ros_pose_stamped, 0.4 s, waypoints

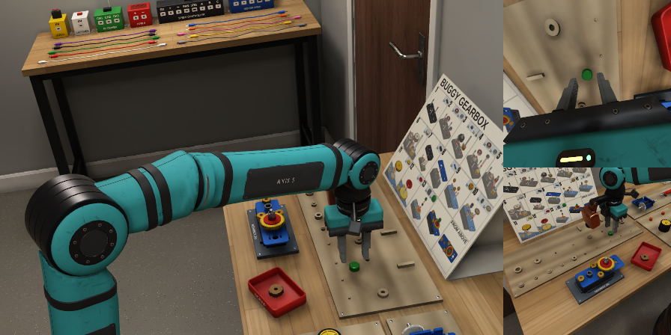R 584 -335 48, 0 0 -100, -49 87 0, 36. Camera -427 -597 928, 77 36 -53, 37 -93 -10
pose: {position: {x: 0.5845, y: -0.3345, z: 0.0480}, orientation: {x: 0.251, y: -0.968, z: -0.001, w: 0.001}}
gripper: {position: 0.0362}

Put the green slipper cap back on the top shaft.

pose: {position: {x: 0.5842, y: -0.3342, z: 0.0215}, orientation: {x: 0.251, y: -0.968, z: 0.000, w: 0.001}}
